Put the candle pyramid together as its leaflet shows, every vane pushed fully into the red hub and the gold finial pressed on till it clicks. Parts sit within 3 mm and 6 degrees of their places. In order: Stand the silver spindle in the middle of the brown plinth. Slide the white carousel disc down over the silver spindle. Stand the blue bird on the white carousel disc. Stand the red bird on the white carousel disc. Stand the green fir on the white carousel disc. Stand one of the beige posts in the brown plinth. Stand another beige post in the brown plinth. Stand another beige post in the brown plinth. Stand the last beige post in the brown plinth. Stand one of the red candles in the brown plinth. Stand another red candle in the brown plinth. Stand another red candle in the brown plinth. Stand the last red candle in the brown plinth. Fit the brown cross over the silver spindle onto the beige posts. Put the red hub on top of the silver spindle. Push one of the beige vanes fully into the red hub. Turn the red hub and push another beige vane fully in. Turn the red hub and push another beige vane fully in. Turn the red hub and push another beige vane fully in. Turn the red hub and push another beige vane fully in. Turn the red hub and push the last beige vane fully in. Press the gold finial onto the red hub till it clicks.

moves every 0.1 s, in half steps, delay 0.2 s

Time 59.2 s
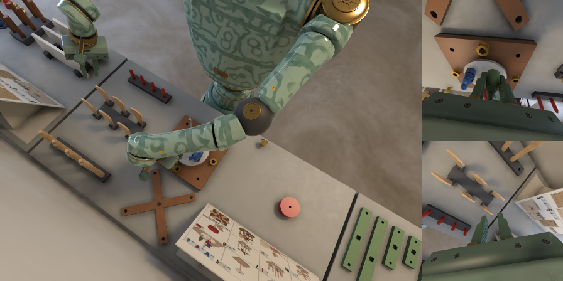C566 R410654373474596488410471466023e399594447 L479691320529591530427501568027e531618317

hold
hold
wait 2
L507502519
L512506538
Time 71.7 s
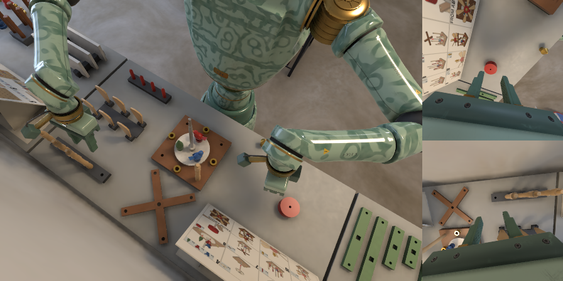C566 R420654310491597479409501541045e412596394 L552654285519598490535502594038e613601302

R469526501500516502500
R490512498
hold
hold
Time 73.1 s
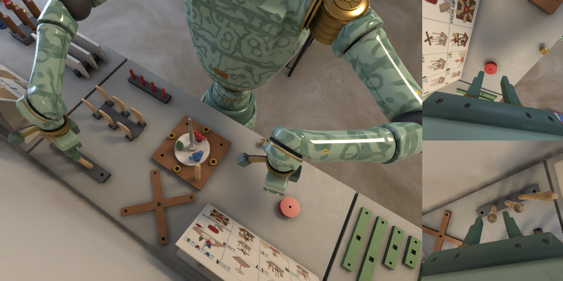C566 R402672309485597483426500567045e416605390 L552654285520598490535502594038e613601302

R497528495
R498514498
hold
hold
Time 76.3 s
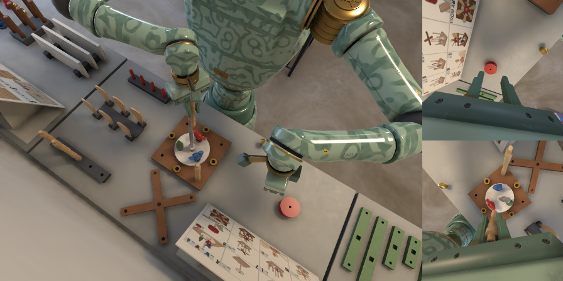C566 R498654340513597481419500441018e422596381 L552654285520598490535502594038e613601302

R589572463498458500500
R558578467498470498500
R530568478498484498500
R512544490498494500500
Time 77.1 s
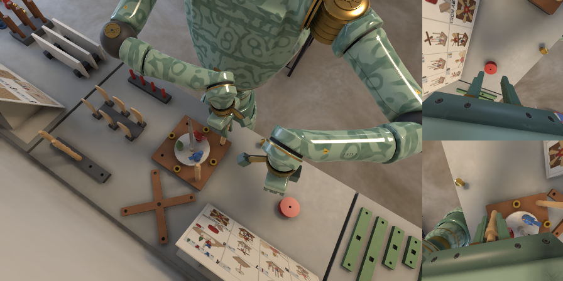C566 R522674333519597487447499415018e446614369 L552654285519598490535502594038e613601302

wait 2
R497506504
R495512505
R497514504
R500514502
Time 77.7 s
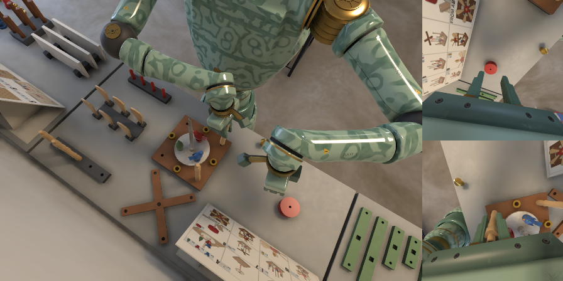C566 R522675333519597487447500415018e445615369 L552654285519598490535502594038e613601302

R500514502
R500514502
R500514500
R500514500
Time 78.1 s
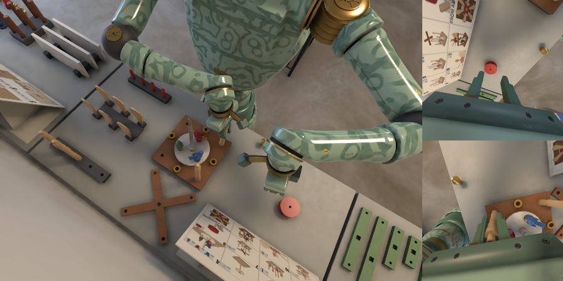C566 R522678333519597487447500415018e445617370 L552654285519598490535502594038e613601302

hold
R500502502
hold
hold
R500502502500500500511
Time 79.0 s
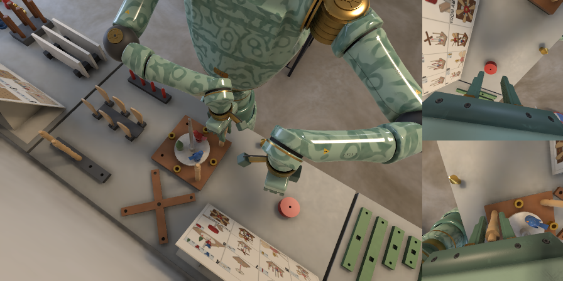C566 R522681333520597487447499416029e445619370 L552654285519598490535502594038e613601302

R495472503
R491450507
R487428508
R482414511
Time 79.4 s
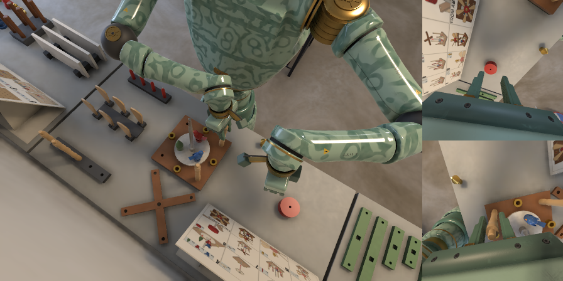C566 R521677334519597487447499416029e445617370 L552654285519598490535502594038e613601302

R475408514500502500500
R454422523502516500500
R422450534502538500500e429456539
R395476536502554498500
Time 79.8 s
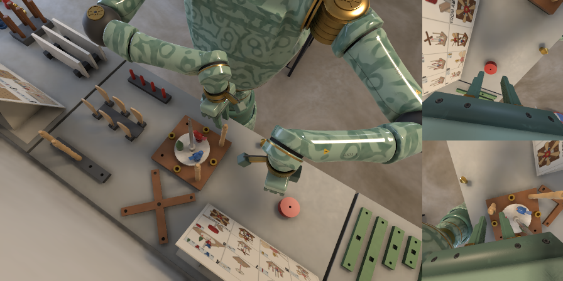C566 R516659336519597486445499417029e439604370 L552654285519598490535502594038e613601302

R380490528500558500500
R376498517502558500516
R374502505502558500500
R373506496502558500500
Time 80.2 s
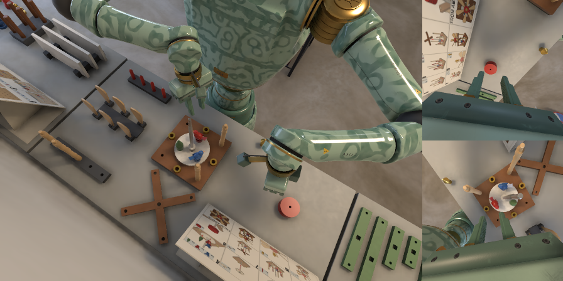C566 R497654342514597481421500439029e422597381 L552654285519598490535502594038e613601303

R374506492502558500500
R374504490502558502500
R373500486500556502500
R375500484500556502500
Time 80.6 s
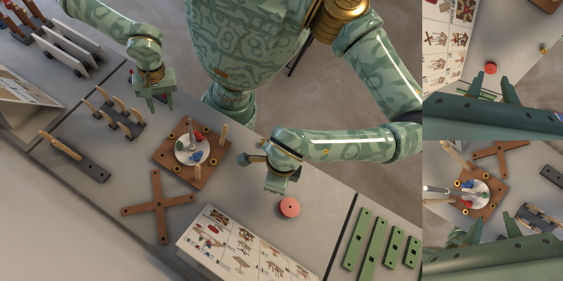C566 R467655342505597477402501483045e409594398 L552654285519598490535502594038e613601303

R375498482500556502500
R376496480500556502500
R378494477500556500500
R388494476500552500500
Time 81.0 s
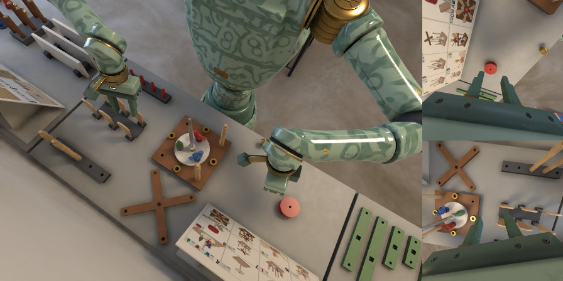C566 R440655338495597477403501524045e404593410 L552654285519598490535502594038e613601303

R406496477500544502500
R421496477500538502500
R425496472500538502500
R419502461500544502500
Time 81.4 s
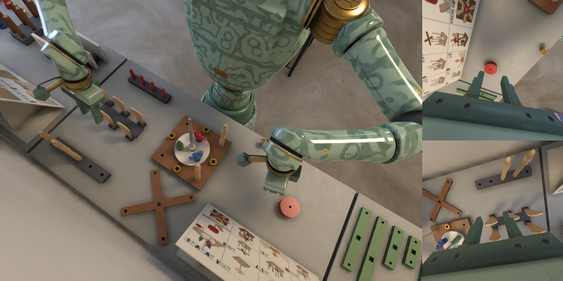C566 R417654333488597481418501557045e403592412 L552654285519598490535502594038e613601303

R412508444500552502500
R420518443500548502500
R442530455498534502500
R466530472498520502500
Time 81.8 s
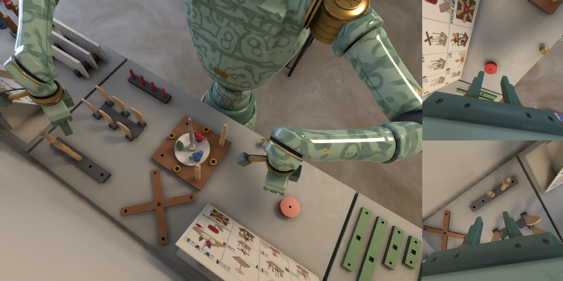C566 R399655323482597487442500582045e406592404 L552654285520598490535502594038e613601303

R486518488
hold
R502502498
hold
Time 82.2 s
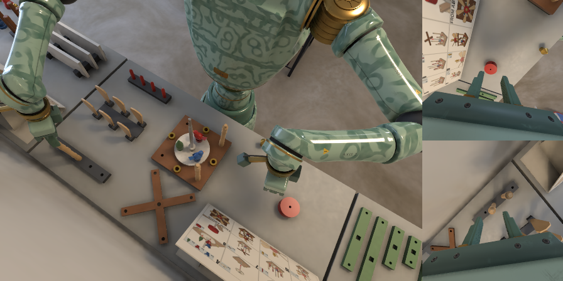C566 R393660318481597489453501588045e411596395 L552654285520598490535502594038e613601302

hold
hold
hold
R496518499
R490540496
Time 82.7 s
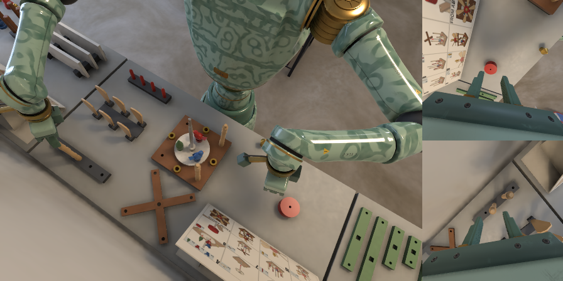C566 R393660318480597489453501588045e411596395 L552654285519598490535502594038e613601303

R488558496
R486562496
R487560494
R489554494
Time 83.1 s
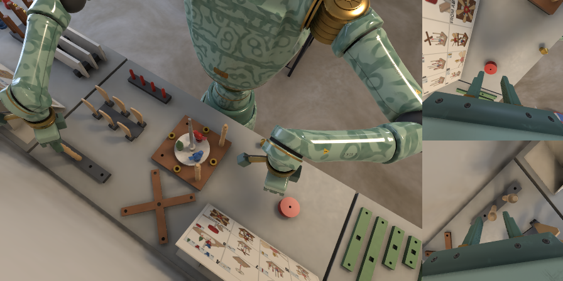C566 R391668317480597489453501588045e412600394 L552654285519598490535502594038e613601302

R492542497
R494530499
R496514499
R500504500
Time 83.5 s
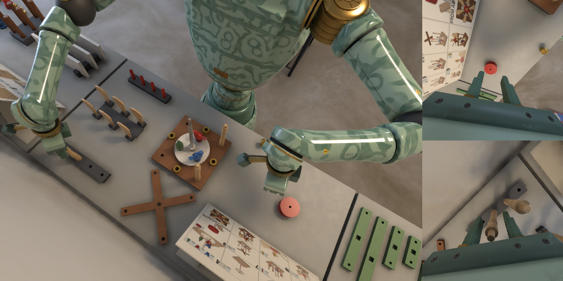C566 R388681316480597489453501588045e416608390 L552654285519598490535502594038e613601302

hold
R500498500500500500460
R500498502500500500460
R500498502500500500460
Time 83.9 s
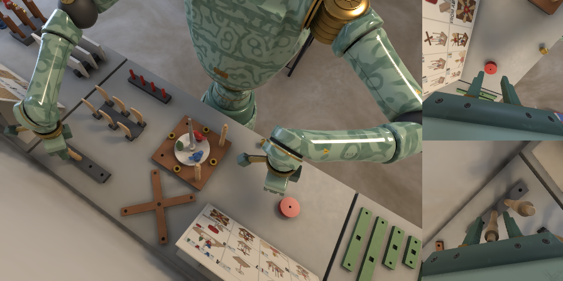C566 R388682315480597489453501588045e417609389 L552654285519598490535502594038e613601303

R500498500500500500482
hold
hold
hold
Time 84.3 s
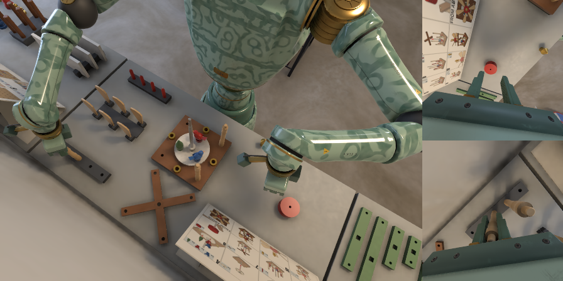C566 R388682315480597489453501588018e417609389 L552654285519598490535502594038e613601303

R500480502
R504460501500498500500
R520448501500490500500
R544450503500476500500
R578460504500458500500e473470530
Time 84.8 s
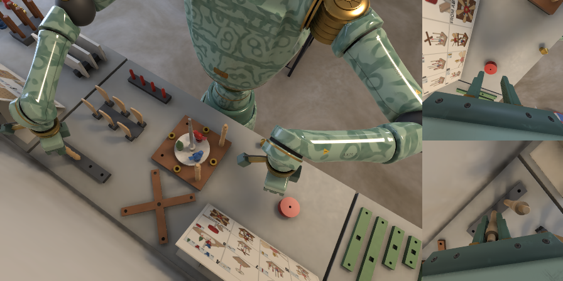C566 R388678315480597488452501588018e416607390 L552654285520598490535502594038e613601302

R609474505502444500500
R627486506502436498500
R631494504502434498500
R629498506500434498500
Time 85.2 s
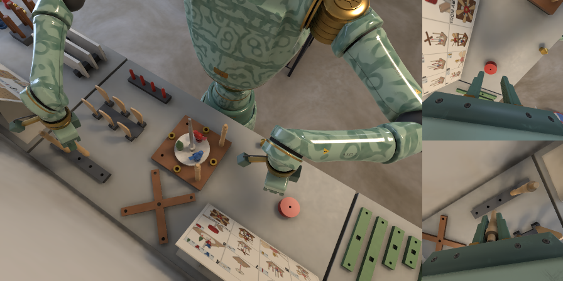C566 R404669316483597483430500571018e411601396 L552654285520598490535502594038e613601302

R631498506501434496500
R631496506501434496500
R631496506500434498500
R631500506500434500500
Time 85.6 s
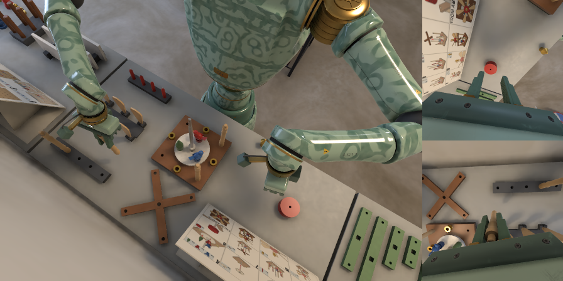C566 R428668317491597478407500536018e410602397 L552654285520598490535502594038e613601302

R622506507500438500500
R592524506500454498500
R556536505500472498500
R526530504500486500500
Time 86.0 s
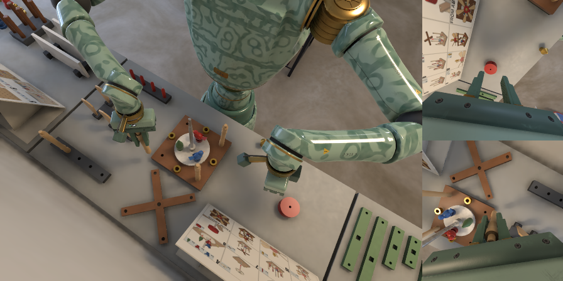C566 R455668319503597477401500488018e415604390 L552654285520598490535502594038e613601302

R508514501
hold
hold
R500500502
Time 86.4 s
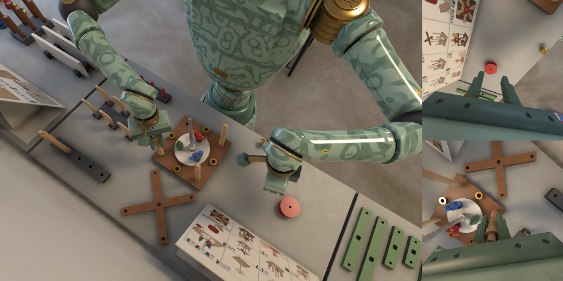C566 R466674319507597478405500469018e418608388 L552654285520598490535502594038e613601302

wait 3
R498504502
R498510502
R498514502
R500512502
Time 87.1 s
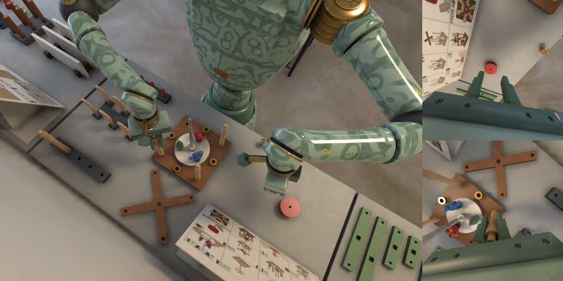C566 R466675319507597478405500469018e418609388 L552654285519598490535502594038e613601302

R500512502
R500514502
R500516500
R500514500
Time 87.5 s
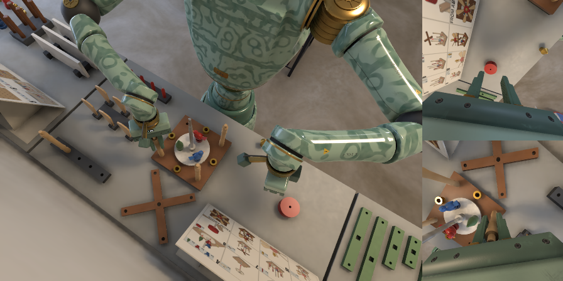C566 R466678320507597478405500469018e418611388 L552654285519598490535502594038e613601302

hold
hold
R500502502500500500511
hold
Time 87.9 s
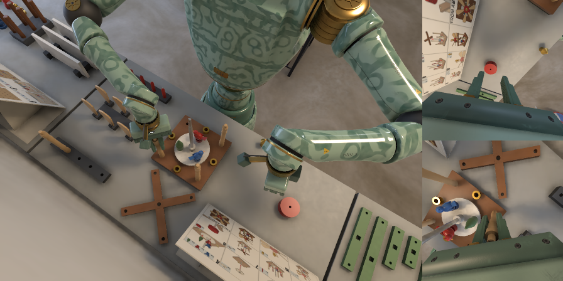C566 R466680319507597478405500469018e419612388 L552654285519598490535502594038e613601302

hold
hold
R502496502
R499482504
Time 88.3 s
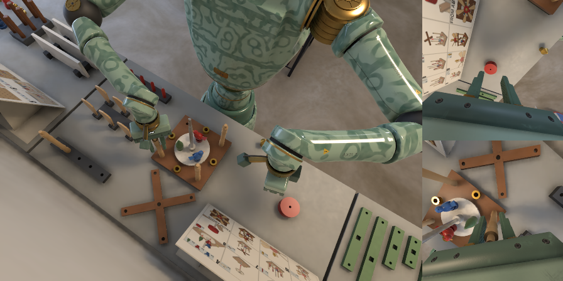C566 R465681320507597478405500469029e419612389 L552654285519598490535502594038e613601302

R497462508
R496438514e483456505
R495420517e480444509
R491412519e480440513
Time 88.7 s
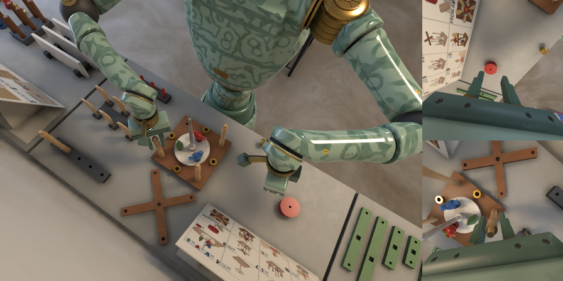C566 R465675321507597478405500469029e418610389 L552654285519598490535502594038e613601302

R483412520500504498500
R445434516502520498500
R405460511502534500500
R383482508502542500500
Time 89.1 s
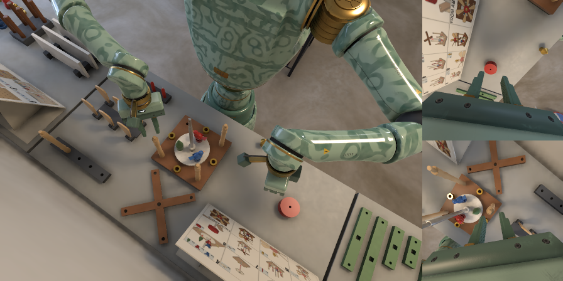C566 R462657325507597477404501472029e413598392 L552654285519598490535502594038e613601303

R378496505500544500516
R378504503500544500500
R378506503500544502500
R378502503500544502500
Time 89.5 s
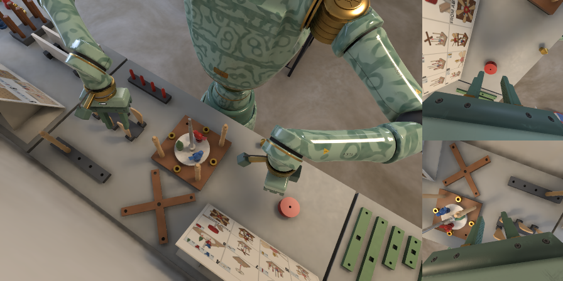C566 R437654326500597477400501503045e407594403 L552654285519598490535502594038e613601303

R380498505500544502500
R380494505500542502500
R378494505500542502500
R380500503500544502500
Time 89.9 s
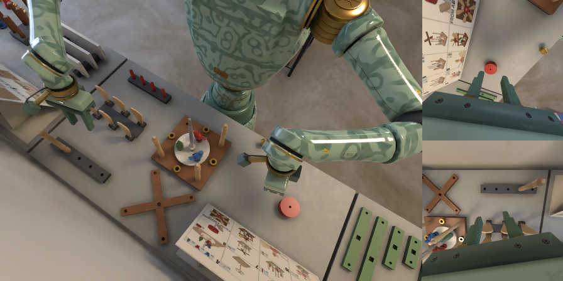C566 R414655326494597478405501531045e404594409 L552654285519598490535502594038e613601303

R386510502500542502500
R413524499500532502500
R444534495500520502500
R472526496500510502500
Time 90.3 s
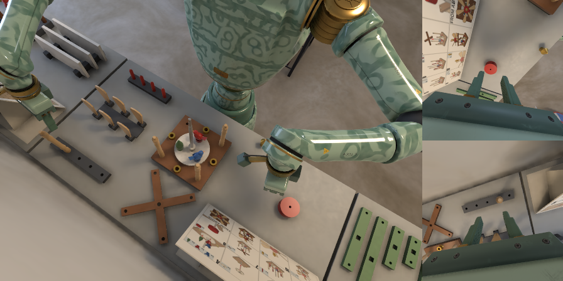C566 R385656327486597482421501562045e404595409 L552654285519598490535502594038e613601303

R490512498
hold
hold
R502500498
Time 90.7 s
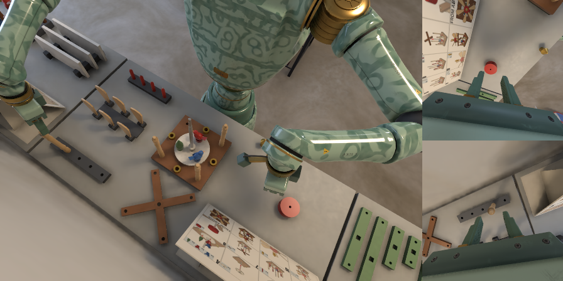C566 R380661326485597483426500567045e405598406 L552654285519598490535502594038e613601303

hold
hold
hold
R498518498
R495540493
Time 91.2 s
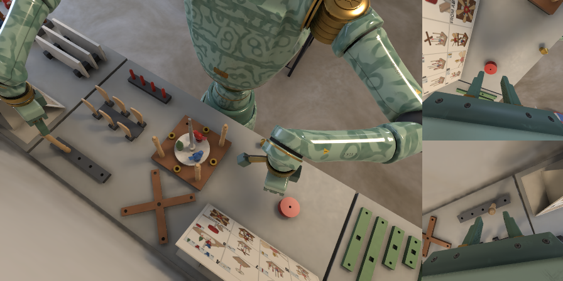C566 R380661326485597483426500567045e406598405 L552654285519598490535502594038e613601303

R493556491
R492560489
R492558489
R493554491
